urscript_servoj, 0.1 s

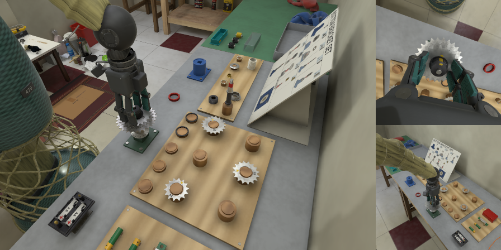R joints 162 -9 8 116 8 -45 23, 623 -101 117, -1 1 -100, 31 95 0, 54. Torso joints 468. Camera 838 -535 546, -10 68 -73, 99 14 -1
servoj([2.8267, -0.1487, 0.1454, 2.0321, 0.1429, -0.7881, 0.3935])
rq_move(132)
set_torso([0.468])

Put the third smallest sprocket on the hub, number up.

servoj([2.8398, -0.1479, 0.1464, 2.0276, 0.1423, -0.8050, 0.3951])
